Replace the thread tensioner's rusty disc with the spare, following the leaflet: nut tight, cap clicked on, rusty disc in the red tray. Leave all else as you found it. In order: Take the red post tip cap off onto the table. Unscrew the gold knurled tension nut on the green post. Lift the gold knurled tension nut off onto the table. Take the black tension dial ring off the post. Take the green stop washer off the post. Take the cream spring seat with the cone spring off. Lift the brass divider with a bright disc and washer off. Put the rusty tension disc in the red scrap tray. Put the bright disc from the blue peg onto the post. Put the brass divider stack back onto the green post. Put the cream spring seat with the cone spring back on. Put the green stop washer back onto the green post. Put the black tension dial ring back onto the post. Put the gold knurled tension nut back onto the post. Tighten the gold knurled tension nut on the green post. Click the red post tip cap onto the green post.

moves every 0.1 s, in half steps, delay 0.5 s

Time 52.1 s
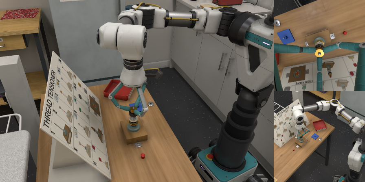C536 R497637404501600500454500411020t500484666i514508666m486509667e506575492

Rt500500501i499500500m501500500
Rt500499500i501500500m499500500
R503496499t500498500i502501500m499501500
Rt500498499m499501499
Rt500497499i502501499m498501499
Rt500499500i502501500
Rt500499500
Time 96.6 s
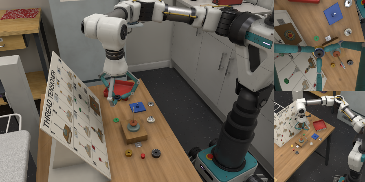C536 R479643421501600500575500434028t500480665i518510666m481510666e506573506

R503538499
R503520499
hold
hold
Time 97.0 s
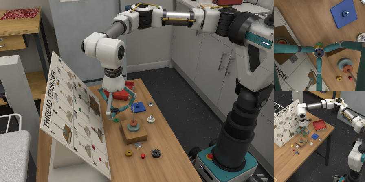C536 R479660422500600500575500434028t500480665i518510666m481510666e505581506

hold
hold
Rt500503499i495497498m505498498
Rt500499500i499500500m501500500
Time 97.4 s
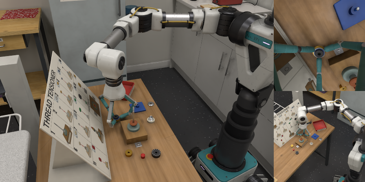C536 R479665422500600500575500434028t500480665i518510666m481510666e505583506

Ri501500500m499500500
Rt500498500i502501500m498501500
Rt500498500i503502500m497502500
Rt500496500i504503500m496503500
Rt500495502i504502501m497503501
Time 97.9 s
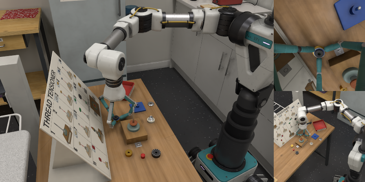C536 R479665422500600500575500434029t500479665i518510666m481510666e505583506

Rm498502501
R503490499m499501501
R503474499t500499501
R503448499
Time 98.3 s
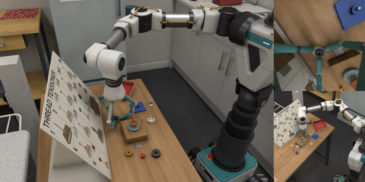C536 R479665422500600500575500434035t500477665i521512666m478512666e505583506

R503422499
R504398500
R505378498
R515374489
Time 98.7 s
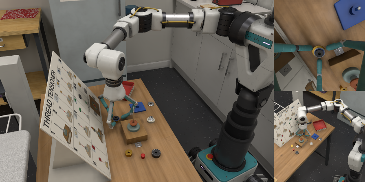C536 R479664422500600500575500434041t500473667i524513667m477514667e505582506

R528380473
R549400453
R568422435
R578446426
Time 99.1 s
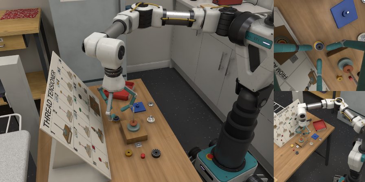C536 R479647422500600500575500434042t500472668i524513667m476514667e506576507

R577464428
R563488441
R544514460
R527542476e499514487
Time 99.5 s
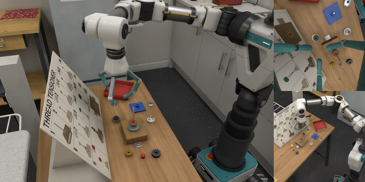C536 R485632416500600500575500434042t500472668i524513667m476514667e507568502

R515564489e496524494
R508576497e495532502
R504580500e493544506
R502578501e494544504
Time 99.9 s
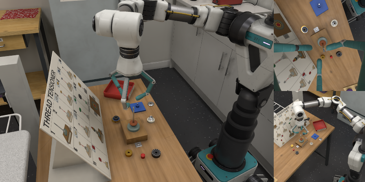C536 R496630405500600500575500434042t500472668i524513667m476514667e507566493

R502574501
R503562499
R504546500
R503528499
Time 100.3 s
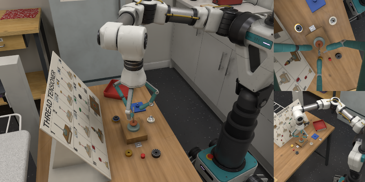C536 R497641404500600500575500434042t500472668i524513667m476514667e507570492

hold
R503504499
hold
hold
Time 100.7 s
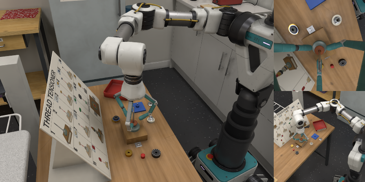C536 R497652404500600500575500434042t500472668i524513667m476514667e506576493

Rt500503500i498499500m502499500
Rt500509500i493496500m507496500
Rt500512500i490494500m510494500
Rt500502499i497499499m502499499
Rt500504497i495497497m505497497
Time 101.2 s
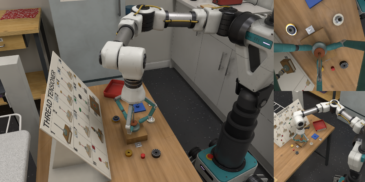C536 R497654404500600500575500434042t500472668i524513667m476514667e506577493

Rt500508494i491495494m510494494
Rt500510495i490494495m511494495
Rt500508496
hold
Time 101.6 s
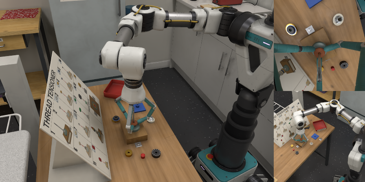C536 R497654404500600500575500434028t500480667i518510667m482510667e506577493

hold
R503492499
R503488499
R503478499
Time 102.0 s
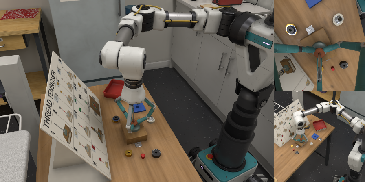C536 R497654404500600500575500434024t500482666i516509666m484510666e506577493

R503470499
R503458499
R503448499
R503442499
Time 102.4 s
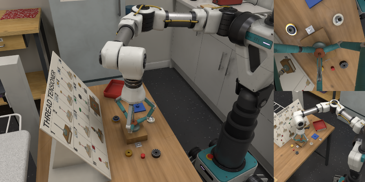C536 R497653404500600500575500434024t500482666i516509666m484510666e506577493

R504440500
R504440500
R503440499
R503438499
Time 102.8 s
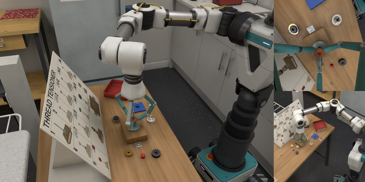C536 R497647404500600500575500434024t500482666i516509666m484510666e506574493

R501440503t500507497m509493495
R498444516500502500500
R493454534500504500500
R485472563500510500500
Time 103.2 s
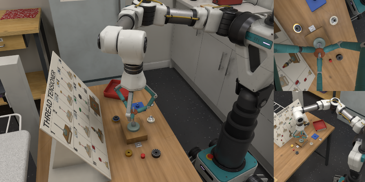C536 R497637404500600500575500434024t500482666i516509666m484510666e507570493

R479488589500512500500
R472500612500516500500
R468506625500518500500
R467508633500518500500
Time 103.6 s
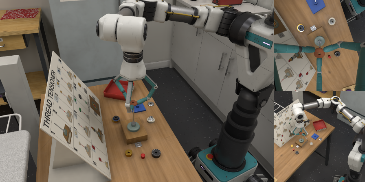C536 R496629406500600500574500433024t500482666i516509666m484509666e507566494

R466508635502518501500e517510622
R466508635503518499500
R467508633503518499500i492493496
R467508633503520499500
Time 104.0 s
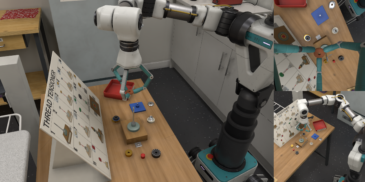C536 R492628422500600499569500427024t500482666i516509666m484509666e507566510

R467510633500520500500
R469518630500520500500
R469532623500520500500
R474556602502516501500
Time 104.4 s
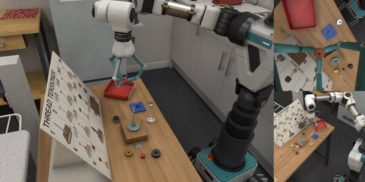C536 R486630445500600500561500421024t500482666i516509666m484509666e510568530

R482580577e527532554
R490592546e517530533
R497592523e510528519
R501578509
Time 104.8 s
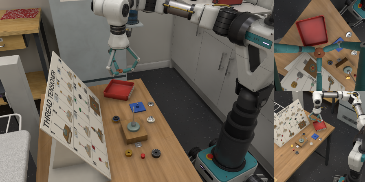C536 R479634469500600499550499413024t500481666i516509666m484509666e517572547

R504560502500500500500
R503534499
R503516499
hold
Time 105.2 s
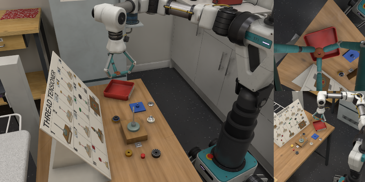C536 R477649477500600500548500412024t500481666i516509666m484509666e520577554

hold
hold
hold
R503500499
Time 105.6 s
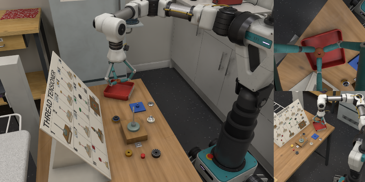C536 R477655477500600500548500412024t500481666i516509666m484509666e520579554

R501506498
R501510498
R501512498
R503512499
R503512499
R503512499
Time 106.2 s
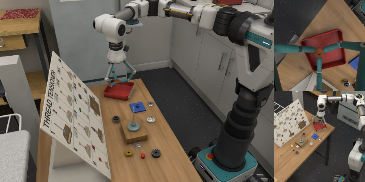C536 R477656477500600500548500412024t500481666i516509666m484509666e520580554

R503512499
R503512499
R503512499
R503512499
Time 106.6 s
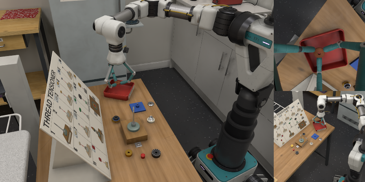C536 R476658477500600500548500412024t500481666i516509666m484509666e520580554

R503512499i492493495m508494496
R503512499
R503510499
R503506499
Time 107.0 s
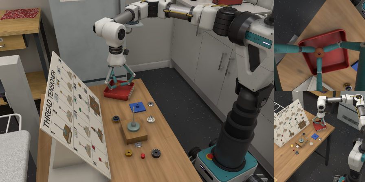C536 R476660477500600500548500412024t500481666i516509666m484509666e520581554

hold
hold
hold
Rt500506497i493497497m506495497
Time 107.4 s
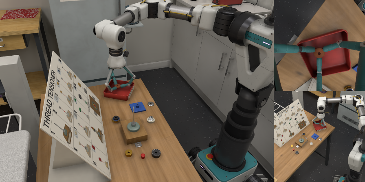C536 R476663477500600500548500412024t500481666i517507665m484509666e520582554

Rt500502499i498499499m502498499
Rt500499500i501500500m500501500
Rt500499500m499501500
Rt500498500i502500500
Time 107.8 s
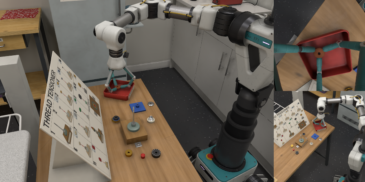C536 R476664477500600500548500412024t500481666i517507665m484509666e520582554

Rt500498500i502501500m498500500
Rt500498500i502501500
Ri501502500m498501500
Rt500499500i501502501m498501500
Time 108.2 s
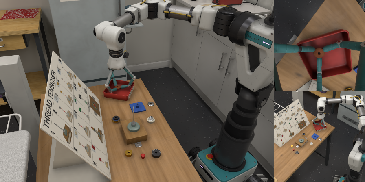C536 R476664477500600500548500412027t500480667i518508666m483510667e520582554

Ri501502501
Ri501502501
Rm499501501
Rt500499501
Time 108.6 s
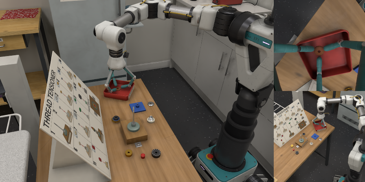C536 R476664477500600500548500412032t500477667i520509666m481511667e520582554

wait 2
R503480499t500499500i501501501
R503462499
R506436496
R514422493
R521428487500498500500
R526446483500494500500
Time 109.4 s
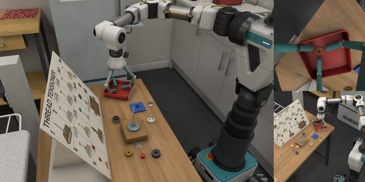C536 R476662477500600500548500412036t500475668i521512667m479512668e520582554

R532466479500480500500e498486495
R539478473500464500500
R560488458500446500500
R582492443500434500500
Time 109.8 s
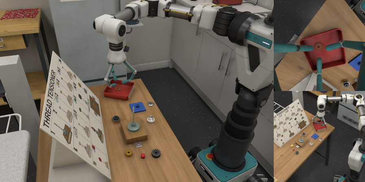C536 R478653476500600500548500412037t500475668i522512668m479512668e520579554

R602496429500424500500
R612496422500418500500
R613498425501418498500e477494456
R604500430501422498500
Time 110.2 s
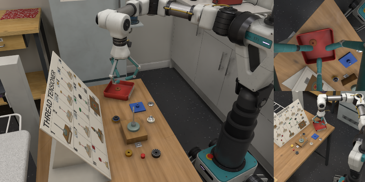C536 R484648472500600500562500421037t500475668i522512668m479512668e520577553

R583504445501430498500
R560508458500440500500
R544514471500460500500
R535522478500476500500
